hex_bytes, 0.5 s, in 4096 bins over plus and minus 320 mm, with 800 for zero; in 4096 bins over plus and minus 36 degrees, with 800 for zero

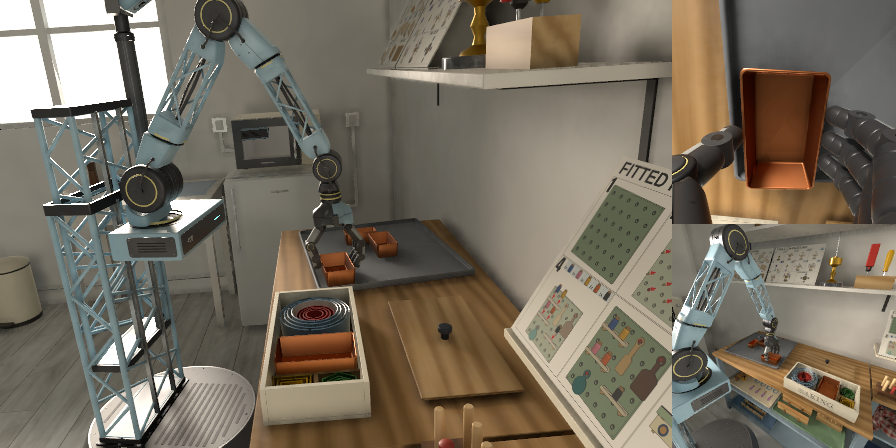R -31 541 1378, 3 100 1, 98 -3 17, 86, tips 0 -57 176, 30 52 178, 0 52 178, -30 52 178. Camera 604, -2 30 95, 100 6 0

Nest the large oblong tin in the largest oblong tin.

8018037A38008008009128008517F98007D17FC8007D67FA8007D4801
